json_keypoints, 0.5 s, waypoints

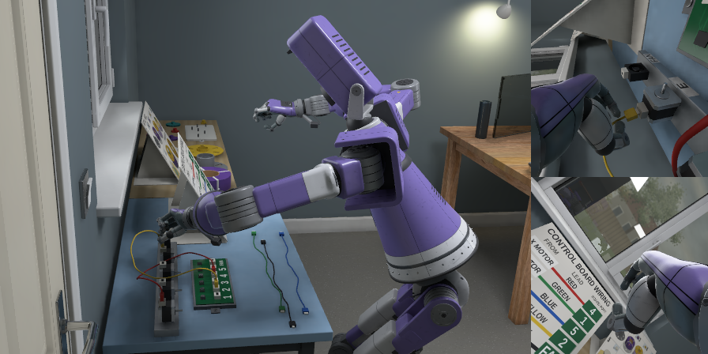R 468 -424 335, 71 -7 -70, 65 44 62, 14, tips 17 27 106, 17 67 108, 7 43 74, -10 40 66. L 646 87 103, 78 27 -56, -35 94 -3, 2, tips 18 -34 106, 18 -59 108, 6 -43 74, -10 -40 66. Base. Camera 0 1576 843, 20 -92 -32, -97 -22 3
{"right": {"points": [382.0, -415.1, 418.3, 456.5, -431.4, 324.1, 478.5, -416.5, 345.0], "thumb": [17.5, 26.6, 106.4], "index": [17.2, 67.5, 107.8], "middle": [6.6, 43.4, 74.3], "ring": [-9.9, 40.5, 66.2]}, "left": {"points": [551.6, 54.7, 170.5, 641.8, 97.5, 103.0, 649.4, 76.8, 103.7], "thumb": [17.7, -33.9, 106.4], "index": [18.3, -58.5, 107.7], "middle": [6.5, -43.3, 74.1], "ring": [-9.9, -40.4, 66.1]}, "base": [0.0, 0.0, 0.000]}

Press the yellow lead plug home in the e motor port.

{"right": {"points": [381.9, -415.2, 418.2, 456.3, -431.5, 323.9, 478.5, -416.5, 344.9], "thumb": [16.8, 26.2, 106.7], "index": [17.1, 68.1, 107.5], "middle": [6.6, 43.5, 74.4], "ring": [-9.9, 40.6, 66.2]}, "left": {"points": [544.5, 50.8, 166.6, 635.0, 92.7, 99.1, 641.9, 73.9, 99.7], "thumb": [17.7, -38.9, 106.4], "index": [19.5, -51.9, 107.8], "middle": [6.5, -43.4, 74.3], "ring": [-10.4, -40.5, 65.8]}}
